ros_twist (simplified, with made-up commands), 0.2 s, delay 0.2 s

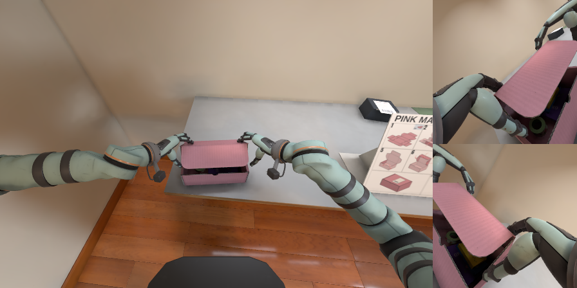R 470 -102 162, 20 38 -90, 85 39 36, 77, tips 12 -4 104, 18 86 105, 3 84 105. L 466 106 162, 23 -37 -90, -86 36 -37, 75, tips 13 4 105, 18 -83 106, 3 -83 105. Base. Head 0 41. Camera 146 0 578, 66 0 -76, 0 -100 0

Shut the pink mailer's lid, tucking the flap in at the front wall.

right_twist: {linear: {x: -0.003, y: 0.000, z: 0.016}, angular: {x: 0.00, y: 0.68, z: -0.02}}
right_gripper: {position: 0.076}
right_thumb: {thumb_x: 0.000, thumb_y: 0.000, thumb_z: 0.000}
right_index: {index_x: -0.001, index_y: -0.008, index_z: -0.002}
right_middle: {middle_x: 0.000, middle_y: -0.006, middle_z: -0.001}
left_twist: {linear: {x: -0.004, y: 0.001, z: 0.017}, angular: {x: 0.00, y: 0.72, z: 0.01}}
left_gripper: {position: 0.075}
left_thumb: {thumb_x: 0.000, thumb_y: 0.000, thumb_z: 0.000}
left_index: {index_x: 0.000, index_y: 0.000, index_z: 0.000}
left_middle: {middle_x: 0.000, middle_y: 0.000, middle_z: 0.000}
cmd_vel: {linear: {x: 0.000, y: 0.000}, angular: {z: 0.00}}
head: {pan: 0.00, tilt: 0.00}
